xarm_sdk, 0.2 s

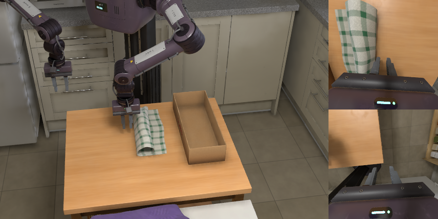R 371 -114 152, 0 0 -100, 58 -81 0, 36. L 362 213 64, 0 0 -100, 58 -81 0, 18. Base. Camera 1571 1046 1265, -70 -38 -61, -48 88 0
right.set_servo_cartesian([370.7, -113.5, 151.9, 180.0, -0.2, 35.8])
right.set_gripper_position(278)
left.set_servo_cartesian([362.4, 212.7, 64.3, 180.0, 0.3, 35.6])
left.set_gripper_position(137)
base.move(0.0, 0.0, 0.0)

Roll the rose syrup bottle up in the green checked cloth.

right.set_servo_cartesian([371.0, -113.8, 151.7, 180.0, -0.3, 35.8])
left.set_servo_cartesian([359.4, 217.4, 37.3, 179.8, 0.3, 35.6])
base.move(0.1, 0.0, 0.0)
